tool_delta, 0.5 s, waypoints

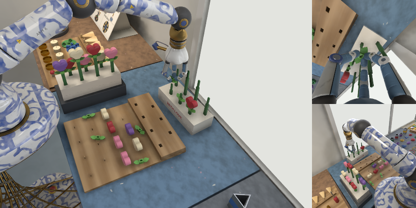R 96 647 797, 0 100 0, 85 0 53, 7, tips 0 -20 147, 6 4 146, -6 4 146. Base. Camera 792, 2 71 70, 100 -4 0

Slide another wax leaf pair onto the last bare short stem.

R499500517491503497493t500506498i495496497m505496496 B500500500
